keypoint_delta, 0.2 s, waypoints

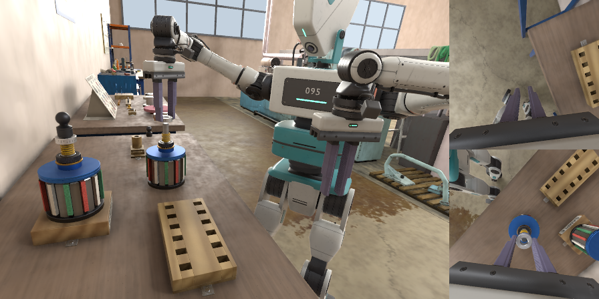R -178 189 817, 0 100 0, -57 0 -82, 41. L 256 262 515, 0 100 0, -100 0 -8, 22. Base. Camera 419, 2 33 94, 100 -6 0

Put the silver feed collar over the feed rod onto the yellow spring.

R498518499499499498504500506 L501500500498500500498500500 B500500500
